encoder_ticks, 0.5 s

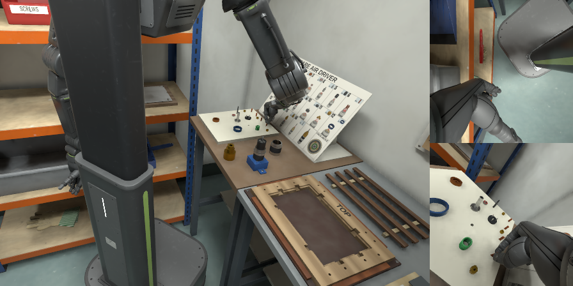R joints 21 31 -32 60 74 -46 -64, 502 -249 838, 0 0 -100, 61 79 0, 0, tips 13 33 104, 14 43 105, 5 37 60, -8 34 53, -17 33 48. L joints -25 9 -8 32 10 -25 11, -111 273 624, -81 -5 -58, -56 -18 81, 81, tips 13 10 103, 18 -89 104, 3 -90 105, -11 -90 102, -24 -88 86. Torso joints 926. Base. Camera -521 -512 1375, 75 37 -55, 49 -87 9
2282,2397,1687,2733,2895,1520,1325,0,13,33,104,14,43,105,5,37,60,-8,34,53,-17,33,48,1764,2151,1956,2414,2158,1764,2169,81,13,10,103,18,-89,104,3,-90,105,-11,-90,102,-24,-88,86,926,0,0,2048

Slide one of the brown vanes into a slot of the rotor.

2182,2540,1724,3017,2867,1472,1530,0,13,39,102,15,37,103,5,37,54,-8,34,49,-18,34,45,1764,2150,1956,2414,2158,1764,2169,81,13,10,103,18,-89,104,3,-90,105,-11,-90,102,-24,-88,86,926,0,0,2048
